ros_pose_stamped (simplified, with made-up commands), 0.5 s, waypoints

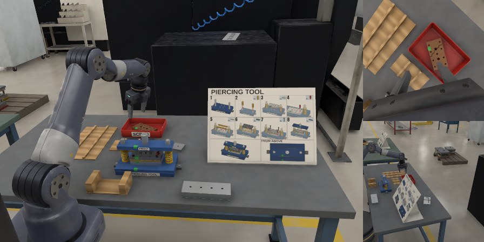R 657 -84 132, 13 21 -97, 86 -50 0, 70. Base. Camera -494 -471 650, 89 14 -43, 13 -99 -4
pose: {position: {x: 0.6569, y: -0.0839, z: 0.1316}, orientation: {x: -0.860, y: -0.495, z: -0.108, w: 0.060}}
gripper: {position: 0.0699}
base: {forward: 0.0000, left: 0.0000, turn_left: 0.000}

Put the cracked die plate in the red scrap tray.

pose: {position: {x: 0.5916, y: -0.0745, z: 0.1676}, orientation: {x: -0.860, y: -0.495, z: -0.107, w: 0.061}}
base: {forward: 0.0000, left: 0.0001, turn_left: 0.000}
